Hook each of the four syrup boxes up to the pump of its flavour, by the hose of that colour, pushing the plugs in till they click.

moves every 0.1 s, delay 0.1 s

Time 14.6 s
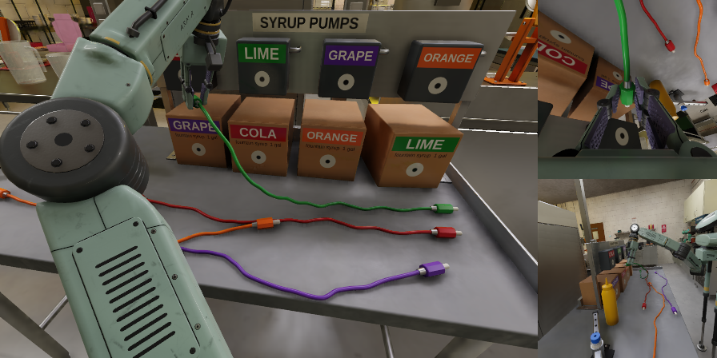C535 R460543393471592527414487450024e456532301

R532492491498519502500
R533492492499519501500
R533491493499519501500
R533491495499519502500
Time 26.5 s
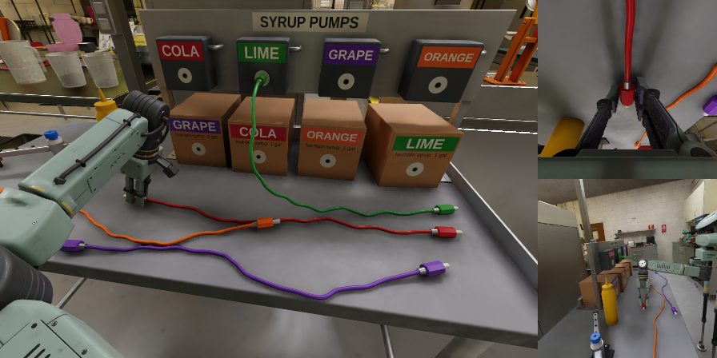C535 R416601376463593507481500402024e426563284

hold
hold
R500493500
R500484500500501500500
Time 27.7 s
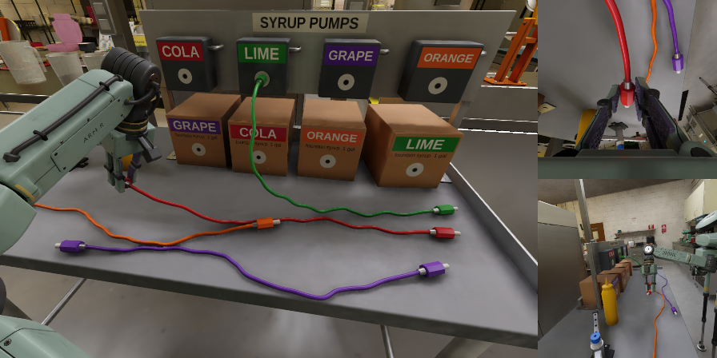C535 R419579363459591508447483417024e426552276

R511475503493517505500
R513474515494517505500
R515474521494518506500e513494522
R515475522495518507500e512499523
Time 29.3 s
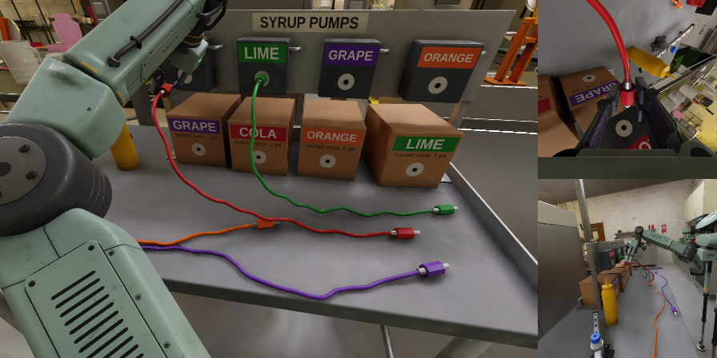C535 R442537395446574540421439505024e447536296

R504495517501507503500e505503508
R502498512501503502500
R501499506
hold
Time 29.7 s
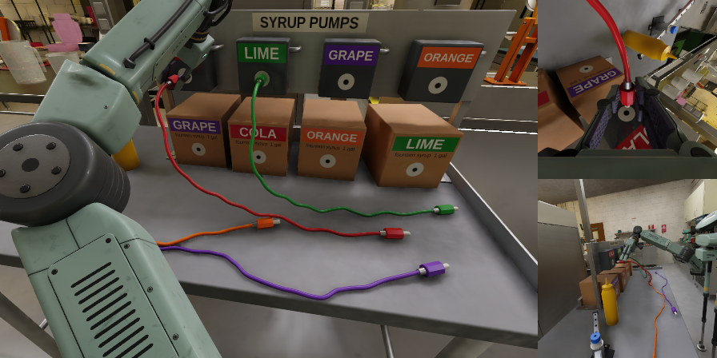C535 R444535402446571546425435511024e450537300

hold
hold
hold
R502501507499501499500
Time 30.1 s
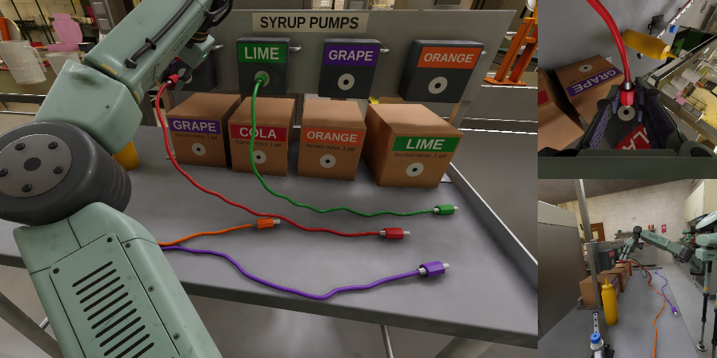C535 R444535402446571546425435511024e450537300

R504501514498501499500
R504501515
R503500512
R501499509e507506510
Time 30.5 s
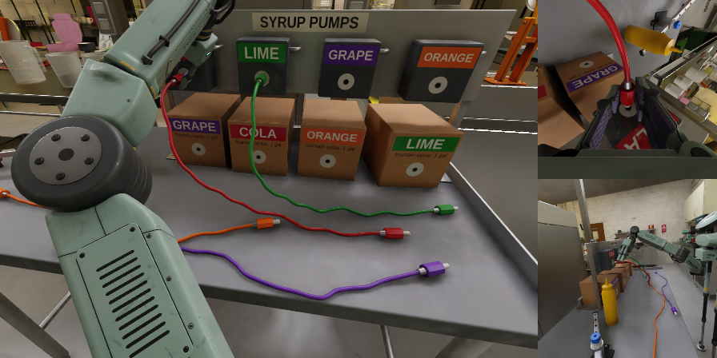C535 R446535407447572545424436513024e454537304

R500499507e505508509
R500500506
R501500504
R501500502
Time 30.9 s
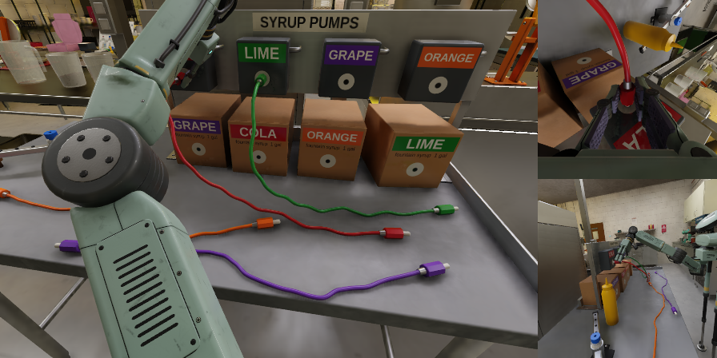C535 R446535410447572545424436513024e457539308

hold
hold
R502500505501501500500
R502500510502502500500
R503500512
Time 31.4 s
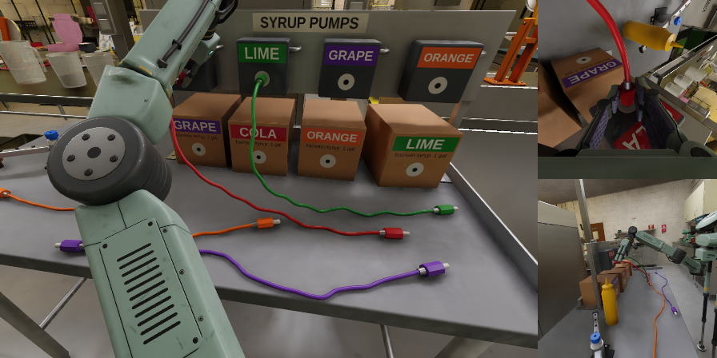C535 R446535411447572545424436513024e458539309

R503500513503502500500
R503500513
R503500514
R503500514
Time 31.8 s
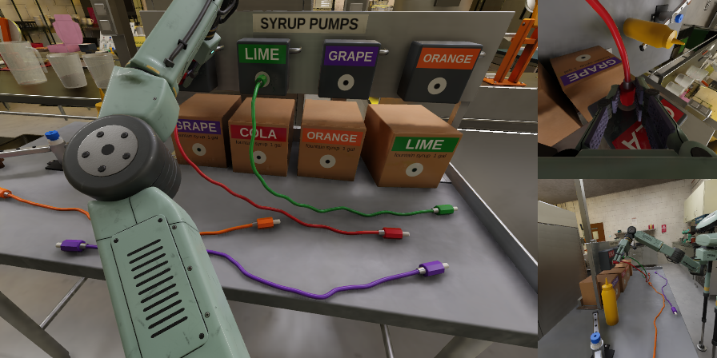C535 R446535413448572545424437514023e461539312

hold
hold
hold
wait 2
R503500513505503500500
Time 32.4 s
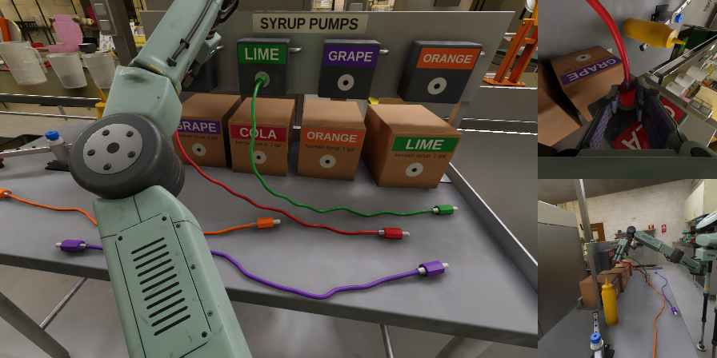C535 R446535413448573545424437514023e461539312

hold
hold
hold
R503500512
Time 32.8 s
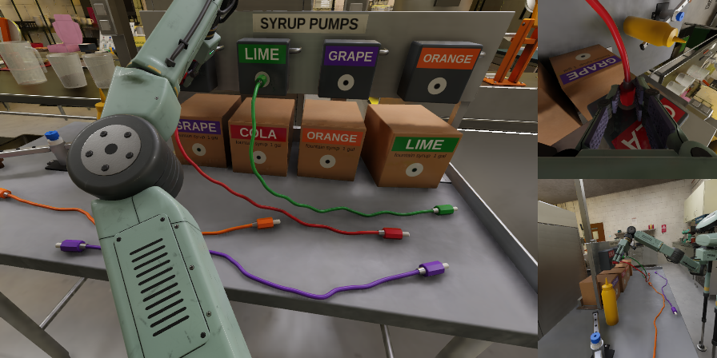C535 R446535414448572546424437514023e461540312

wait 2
R502500505502501501500
R501500500501499501500
R501500499500499501500
hold
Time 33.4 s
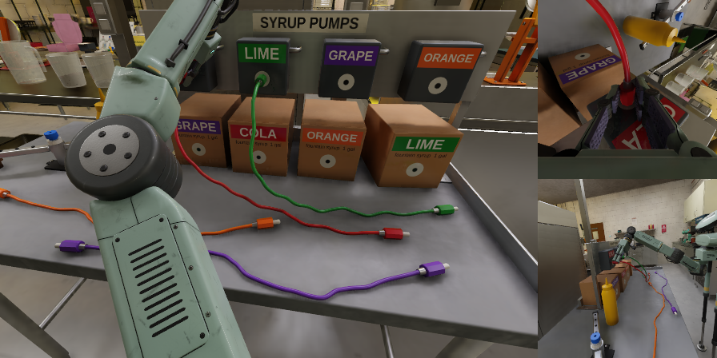C535 R446535413447572546424436512024e460539311

hold
R500500499500500500516
hold
hold
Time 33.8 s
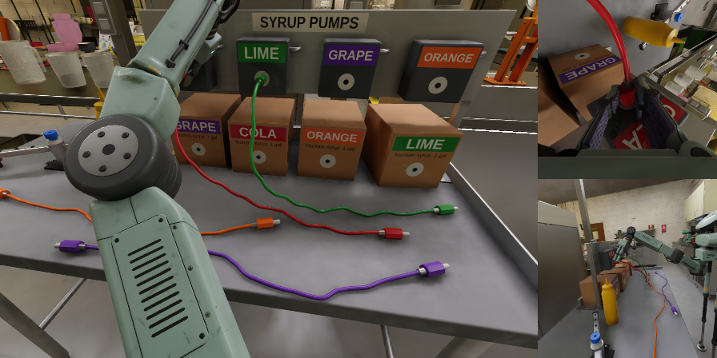C535 R446535413447572546424436512026e460539311

hold
hold
hold
R502497499
R506493496
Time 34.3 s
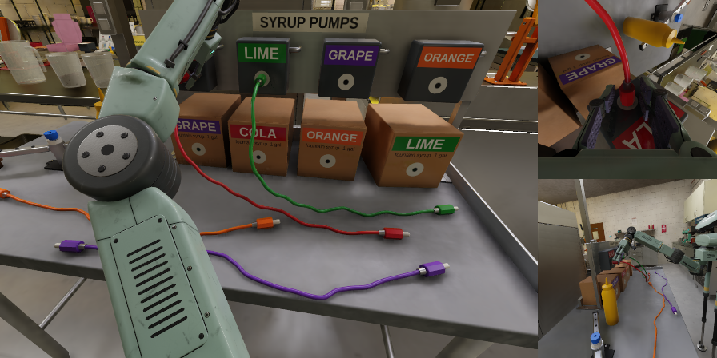C535 R446535413447572545424436512040e460539311

R512488489499502499500
R520484480499506498500
R526487471499509496500e481494480
R529498462499512494500e470499476
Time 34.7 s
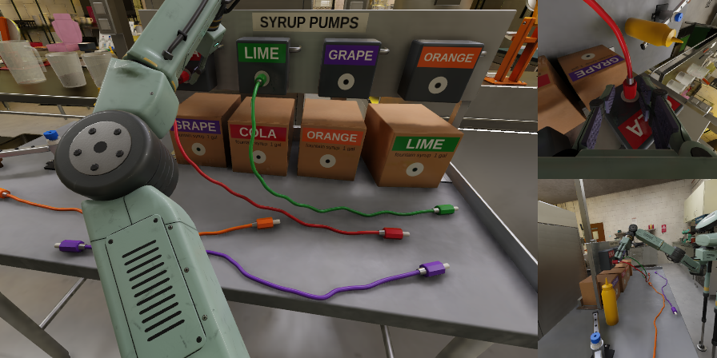C535 R451531408450573547424437516040e459537308

R530507458498514493500
R530511457497515493500
R532512458496515493500
R534512459495515493500e481514488
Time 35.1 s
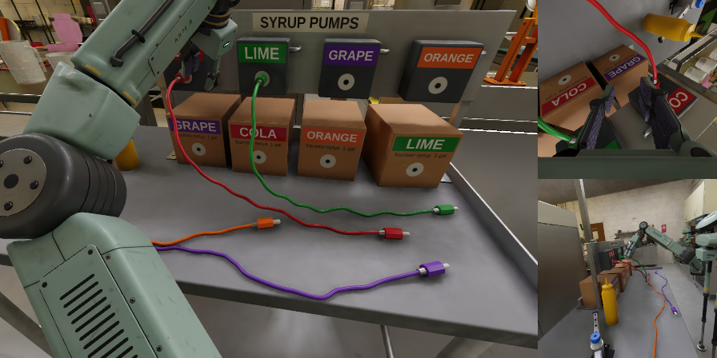C535 R464532391466577554424444532040e446540298

R537510462495515493500e486506487
R542508465495515493500e491500488
R544506469495515493500e497501497
R547507473494515494500e501503504
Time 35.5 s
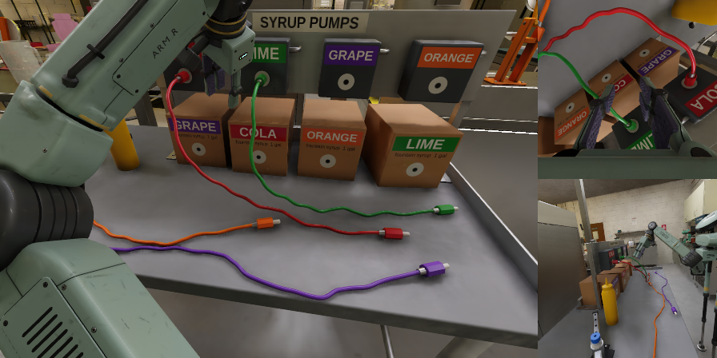C535 R480536375486582555428453551040e439543293

R547512476494515494500e502498501
R548518478494516494500e501501502
R545524480494516494500e500511509
R543530482493515495500e501518515
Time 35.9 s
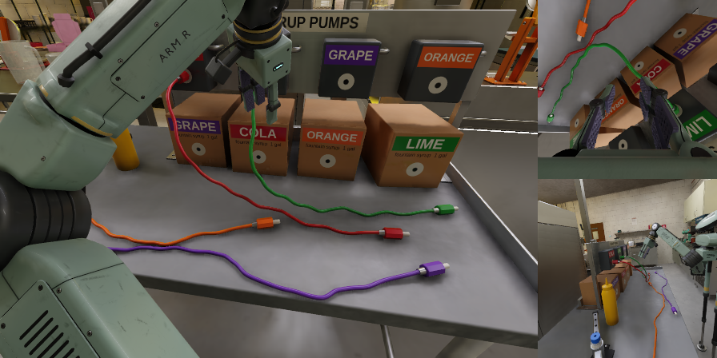C535 R500541364504586550439462569040e439544293

R541534484493515495500e502523518
R540535485493515495500e504523519
R542534487493516496500e508521521
R544532490493515497500e512519523
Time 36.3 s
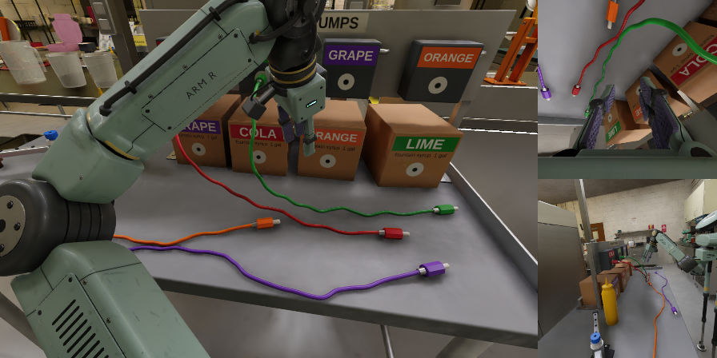C535 R518554357520590540454473584040e440552300

R545530491493515497500e516519525
R544528491493515497500e519518525
R544528490493515497500e521516524
R544530490493515498500
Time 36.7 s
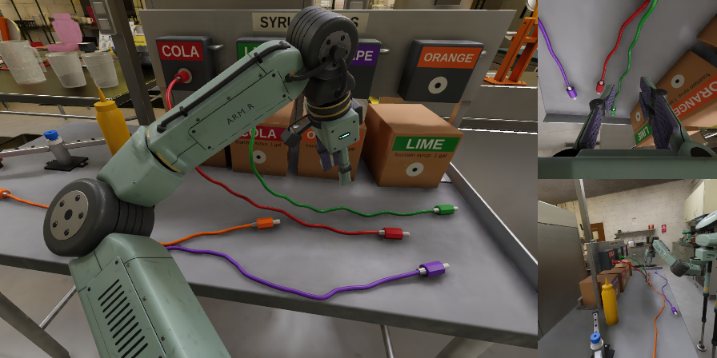C535 R537568352531592524473484595040e447560311

R543530490494515499500
R541529490494514499500
R536525491494512499500e524514518
R530521493495510499500e519510513
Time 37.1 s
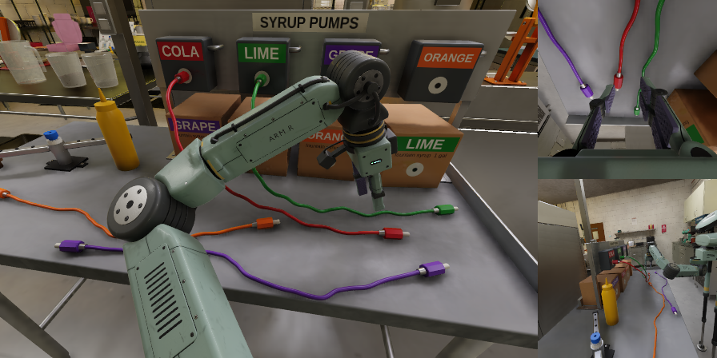C535 R556581348536593508495494600040e458567321

R522516495496507499500
R513510497498505500500
R507505499499503500500
hold
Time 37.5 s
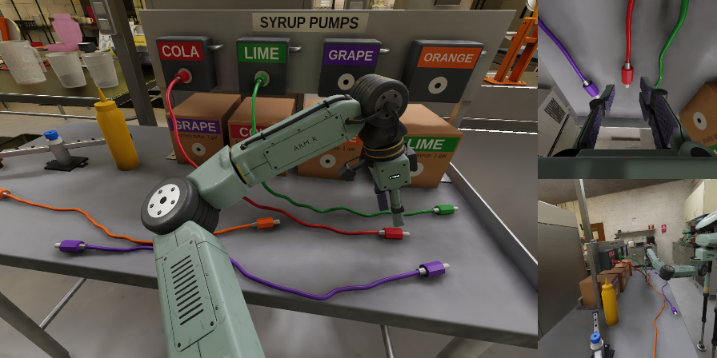C535 R566588346537593498507500600040e465571326

hold
hold
R500500500
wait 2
R500504500
R500509500
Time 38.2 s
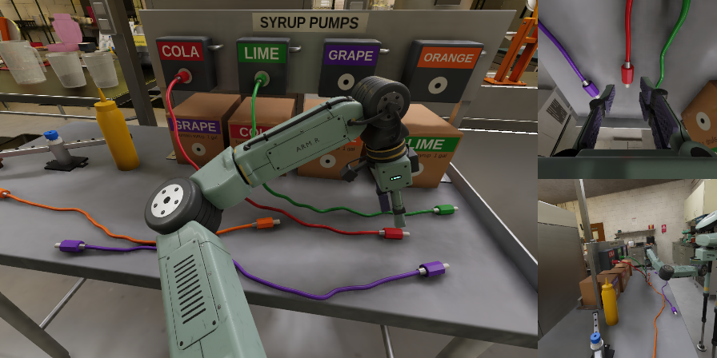C535 R566588346537593497508500600040e466571326

R500516500
R500522500
R500523500
R500520500
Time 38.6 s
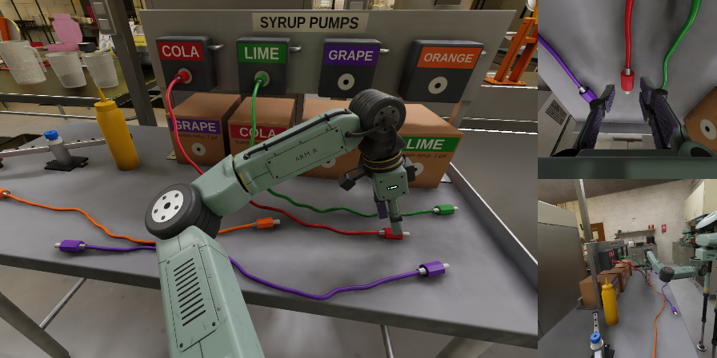C535 R567595346537593497508500600040e465576326

R500513500e495505498
R500508500
R500503500500501500500
hold
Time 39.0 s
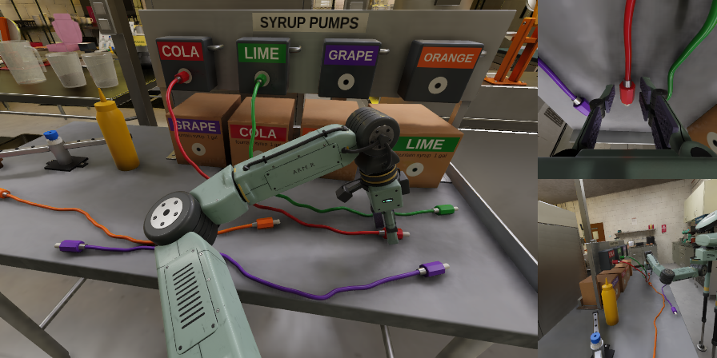C535 R567601346537593497508500600040e463579326

R500500500
R500500500500500500460
hold
hold
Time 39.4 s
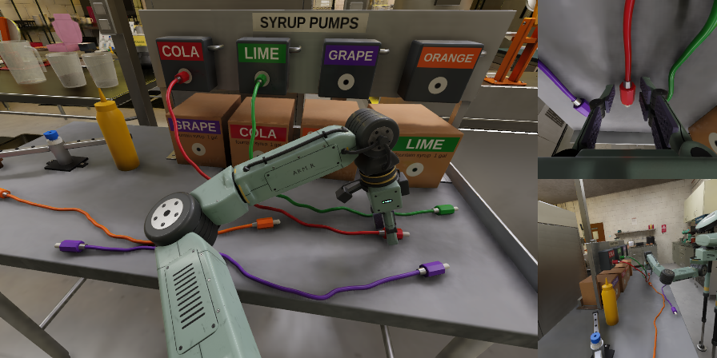C535 R567601346537593497509500600038e463579326

hold
hold
hold
hold
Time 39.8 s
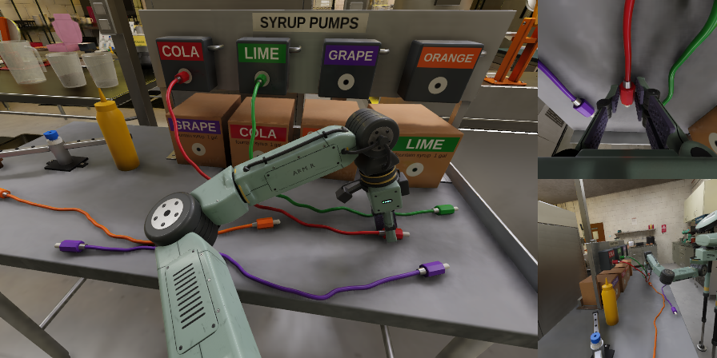C535 R567601346537593497509500600024e463579326

hold
hold
hold
R500494500
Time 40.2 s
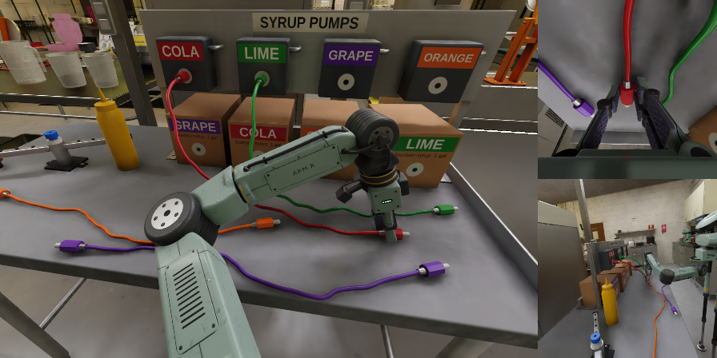C535 R567601346537593497509500600024e463579326

R498486500500499500500
R491476498499495500500
R481471496497490500500
R467475493496486499500e473489483
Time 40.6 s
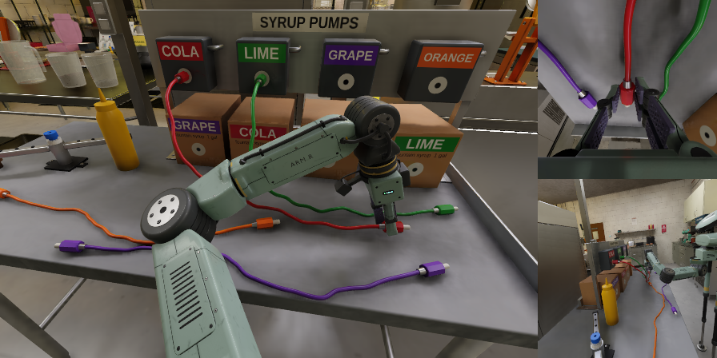C535 R564594345537593498503501600024e463576325

R457484491496484500500e465494477
R452491491495483500500e461499472
R450495491494482499500
R449497491495482499500
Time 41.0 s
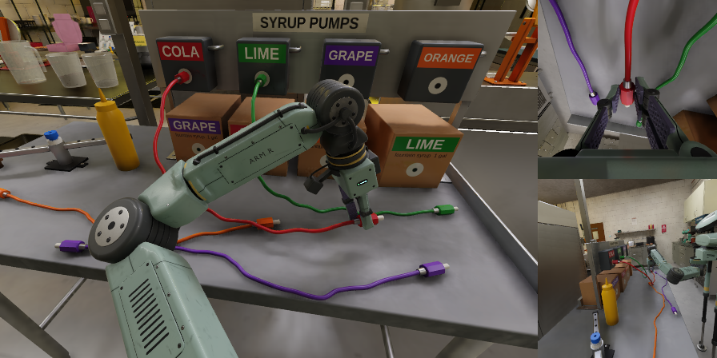C535 R545588341538592501478507597024e449573316

R450497492495483499500
R448498494495482499500e466508461
R448499497495482498500e469509460
R450499501495482498500e474509462
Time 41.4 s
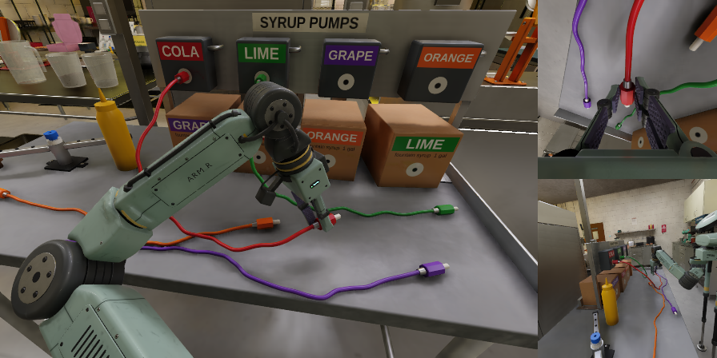C535 R523586338540591506454515587024e433578300

R450499505495482498500e479508465
R450498512496482498500e483505468
R453497518497483497500e488504475
R457499526497482497500
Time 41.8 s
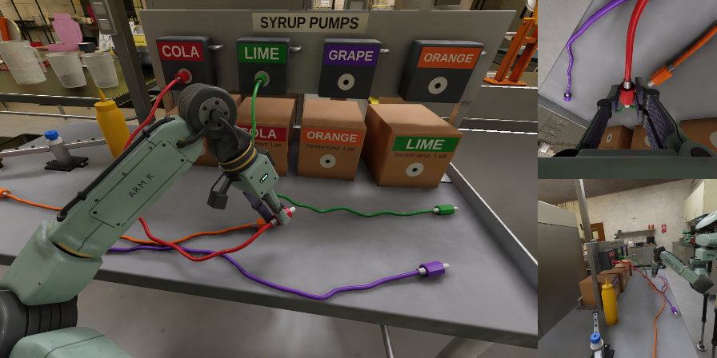C535 R502586342542590511433522571024e424581284

R461500533497482497500
R469502539497482497500
R477503545497482497500
R488505550498481497500e507492515
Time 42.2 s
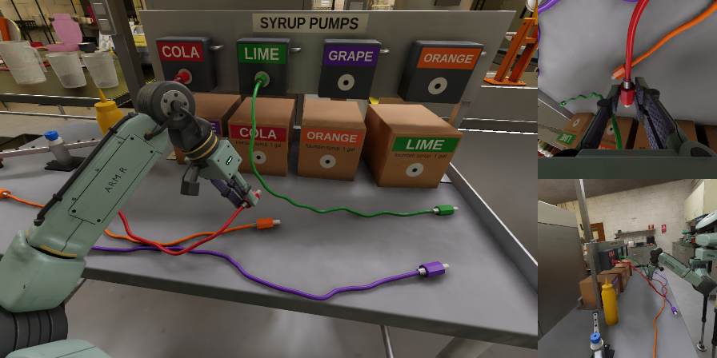C535 R486586356543589517418530550024e422583281

R498506550499482497500e509491518
R506506549500482496500e511494521
R511505547500483496500
R511503541500486497500
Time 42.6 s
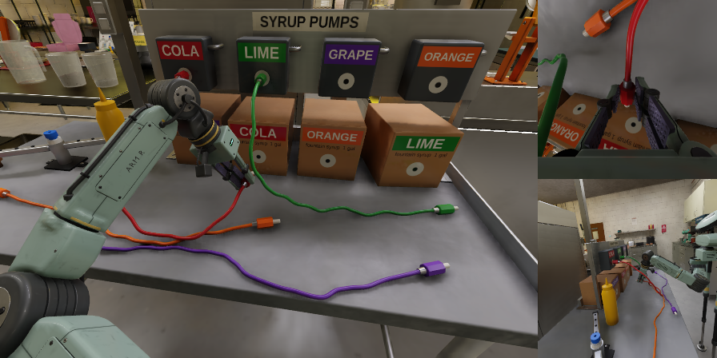C535 R485588378543587526410536526024e426580289

R509502531500490498500
R506501521501494499500
R505500513501497499500
R503499506
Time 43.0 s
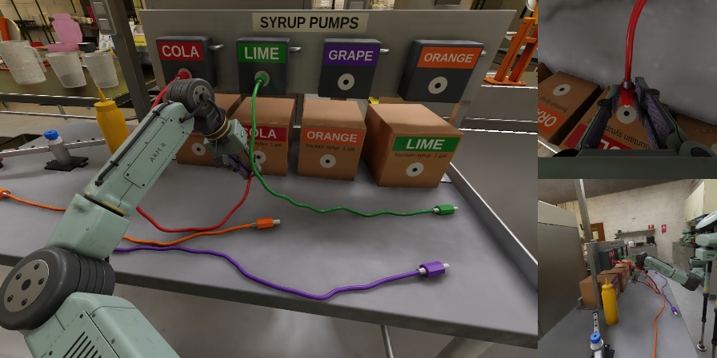C535 R488589390541585532409539513024e431579297

hold
R500500501
hold
hold
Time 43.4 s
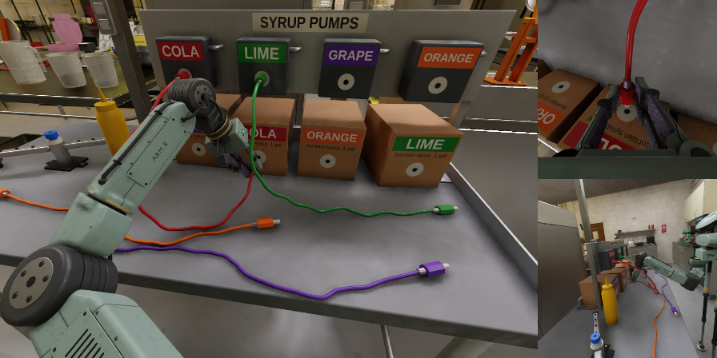C535 R489589391541585532409539513024e431579298

hold
R502500506
R502500513499500501500e508493510
R502500515e509492511
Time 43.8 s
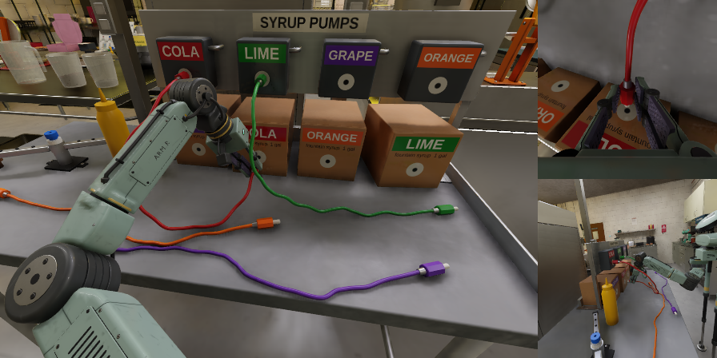C535 R489589393541585532409539513024e432579299

R502499512e506494507
R502500509
R501500507
R501501505
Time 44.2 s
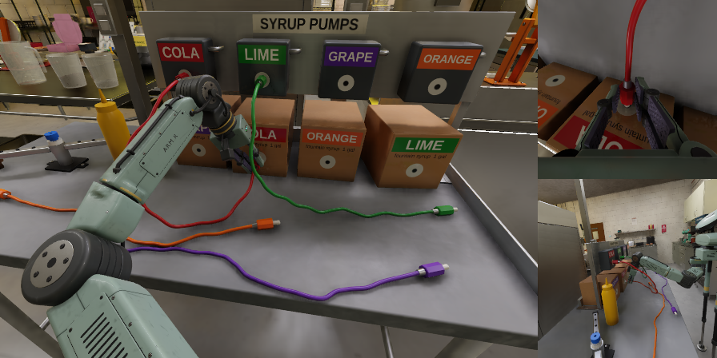C535 R490590397541586531409539513024e435577302

R501500504
R500500503
hold
R500500501
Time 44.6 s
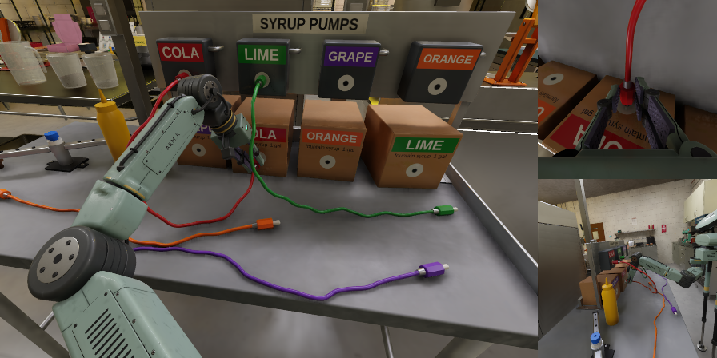C535 R490590399541586531409539513024e436576304

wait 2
R501500505501499500500
R502500509502499500500
R502500511502499499500
R501500510503499499500
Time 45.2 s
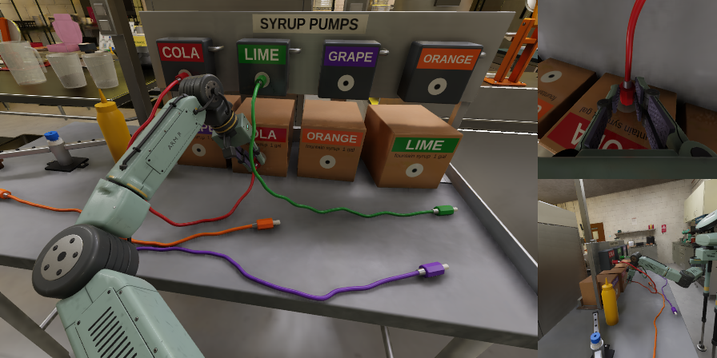C535 R490590401540586532409538513024e437576305

R502500511
R501499510
R502499510
R502500509
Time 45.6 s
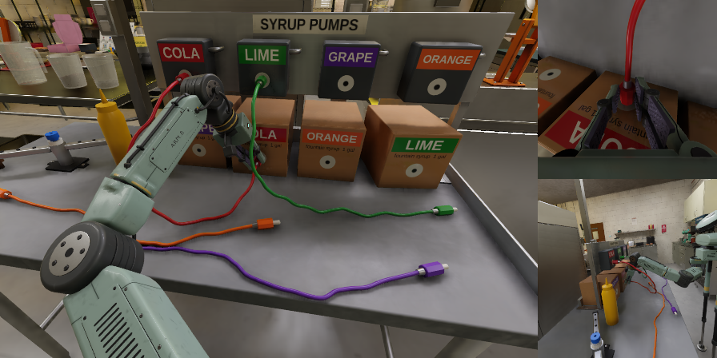C535 R490590403541586532409539513024e438577306

hold
hold
R501500502501499500500
R500500499499500500500
R500500498
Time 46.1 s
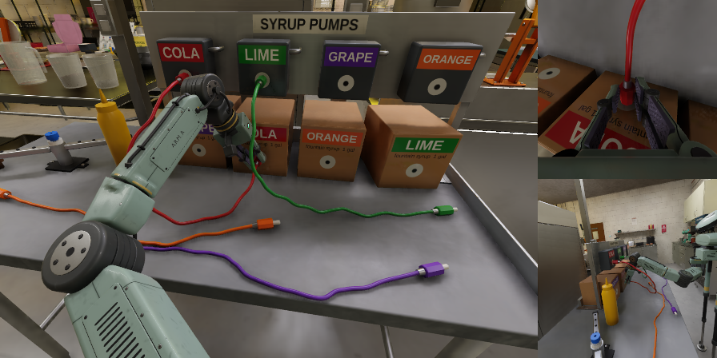C535 R491590403541585532409538513024e439576306

hold
hold
R500500498499500500511
hold
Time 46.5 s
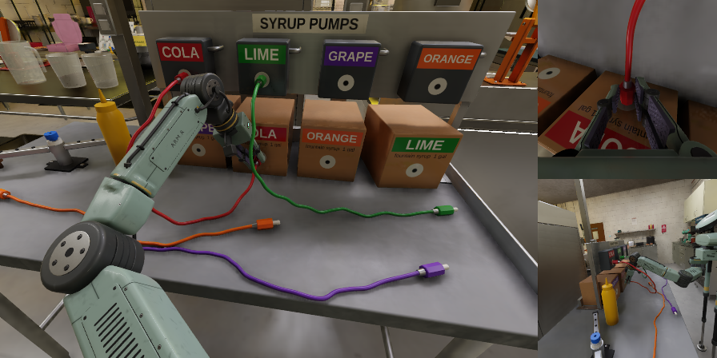C535 R490590402541586532409539513024e438576306

R500500498
hold
hold
hold
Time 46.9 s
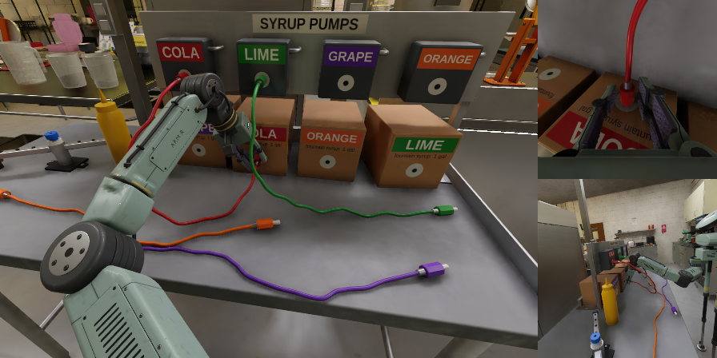C535 R490590402541586532409539513035e438576306

R499497499
R496492498
R492485494500502501500
R488480490501506503500e498485495
